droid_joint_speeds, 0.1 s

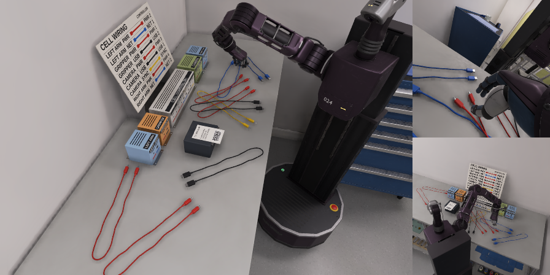R joints 131 43 105 92 14 69 -34, 63 -534 94, -17 -9 -98, -51 86 1, 25, tips 12 21 104, 20 58 105, 5 58 106, -8 34 55, -18 33 50. Torso joints 633. Base. Camera 993 237 831, -45 -51 -73, -74 67 0

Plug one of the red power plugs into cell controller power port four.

[-0.16, 0.25, 0.17, -0.24, 0.18, 0.16, 0.33, 0.69, 0.000, 0.000, 0.000, 0.000, 0.000, 0.000, 0.000, 0.000, 0.000, 0.000, 0.000, 0.000, 0.000, 0.000, 0.000, 0.000, 0.000, 0.000, 0.00]
